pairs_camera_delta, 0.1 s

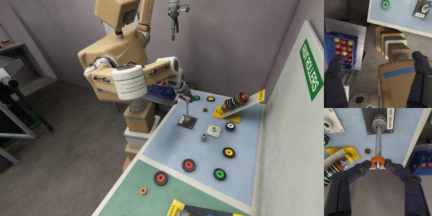R 144 -47 836, 39 38 84, -79 -32 52, 23, tips 0 -21 145, 0 19 146. L 84 -457 915, 11 75 65, -25 65 -72, 126, tips 0 75 146, 0 -74 147. Base. Camera 704, -11 -75 -65

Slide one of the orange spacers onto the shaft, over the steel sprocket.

R: position x=+1 y=+15 z=+13 rotation rx=+0.0 ry=+0.1 rz=+0.0 grip=-15 thumb thumb_x=+0 thumb_y=+6 thumb_z=-2 index index_x=+0 index_y=-8 index_z=-3 | L: position x=+0 y=+0 z=+0 | base forward=+0 left=+0 turn_left=+0.0
